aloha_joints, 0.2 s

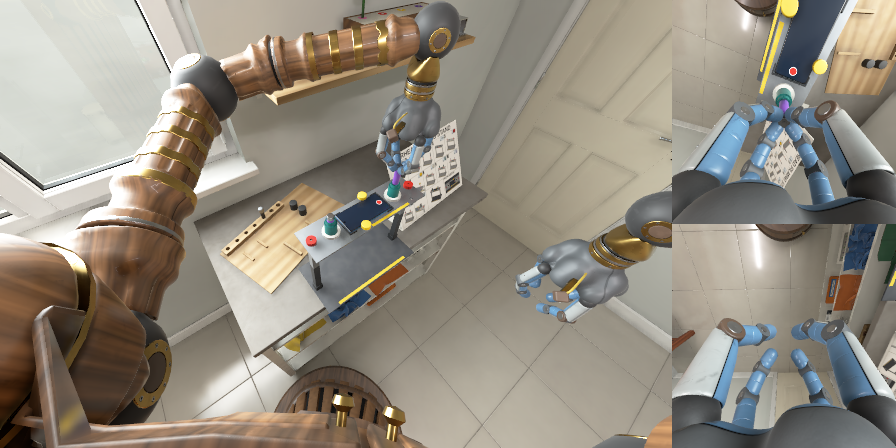R joints 91 84 -89 139 86 -95 47, 426 -410 249, 0 0 -100, 100 2 0, 38, tips 0 -29 179, 28 0 179, 0 29 178, -28 0 179. L joints 19 96 -80 95 97 -100 11, 649 -43 393, 0 0 -100, -41 91 0, 11, tips 0 15 176, 15 0 176, 0 -15 176, -15 0 176. Torso joints 430. Base. Camera 110 12 807, 60 13 -79, 21 -98 0
[0.329, 1.683, -1.394, 1.657, 1.695, -1.737, 0.199, 0.05, 0.000, 0.015, 0.176, 0.015, 0.000, 0.176, 0.000, -0.015, 0.176, -0.015, 0.000, 0.176, 1.586, 1.466, -1.560, 2.430, 1.504, -1.656, 0.821, 0.19, 0.000, -0.029, 0.179, 0.028, 0.000, 0.179, 0.000, 0.029, 0.178, -0.028, 0.000, 0.179, 0.430, 0.000, 0.000, 0.000]

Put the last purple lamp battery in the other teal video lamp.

[0.332, 1.686, -1.405, 1.661, 1.697, -1.724, 0.199, 0.00, 0.000, -0.009, 0.160, -0.020, 0.000, 0.150, 0.000, 0.019, 0.151, 0.019, 0.000, 0.150, 1.585, 1.466, -1.559, 2.430, 1.505, -1.656, 0.821, 0.19, 0.000, -0.029, 0.179, 0.029, 0.000, 0.178, 0.000, 0.028, 0.178, -0.028, 0.000, 0.178, 0.430, 0.000, 0.000, 0.000]
